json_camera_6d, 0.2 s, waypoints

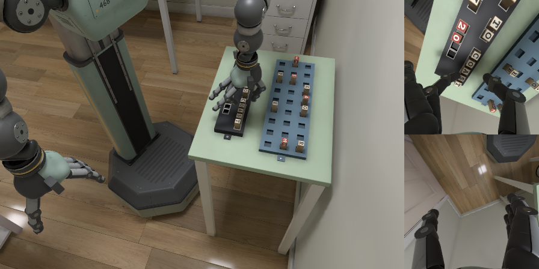R -285 134 634, 7 58 81, 59 -68 44, 126, tips 0 -75 145, 23 74 147, 0 74 147, -23 74 147. L 136 -113 968, 7 59 81, 98 -18 5, 43, tips 0 31 145, 23 -102 130, 0 -29 146, -23 -100 132. Base. Camera 803, -7 -59 -81
{"right": {"position": [-0.285, 0.134, 0.634], "rotation": [-0.801, -0.451, 0.394, 0.595, -0.675, 0.436], "gripper": 0.126, "thumb": [0.000, -0.075, 0.145], "index": [0.023, 0.074, 0.147], "middle": [0.000, 0.074, 0.147], "ring": [-0.023, 0.074, 0.147]}, "left": {"position": [0.136, -0.113, 0.968], "rotation": [-0.180, -0.789, 0.587, 0.981, -0.185, 0.051], "gripper": 0.043, "thumb": [0.000, 0.031, 0.145], "index": [0.023, -0.102, 0.130], "middle": [0.000, -0.029, 0.146], "ring": [-0.023, -0.100, 0.132]}, "base": [0.000, 0.000, 0.000]}

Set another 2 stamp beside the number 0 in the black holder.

{"right": {"position": [-0.285, 0.134, 0.634], "rotation": [-0.801, -0.451, 0.394, 0.595, -0.675, 0.437], "gripper": 0.126, "thumb": [0.000, -0.075, 0.145], "index": [0.023, 0.074, 0.147], "middle": [0.000, 0.074, 0.147], "ring": [-0.023, 0.074, 0.147]}, "left": {"position": [0.162, -0.088, 0.947], "rotation": [-0.427, -0.715, 0.553, 0.901, -0.383, 0.202], "gripper": 0.044, "thumb": [0.000, 0.032, 0.145], "index": [0.023, -0.102, 0.129], "middle": [0.000, -0.029, 0.146], "ring": [-0.023, -0.103, 0.129]}, "base": [0.000, 0.000, 0.000]}
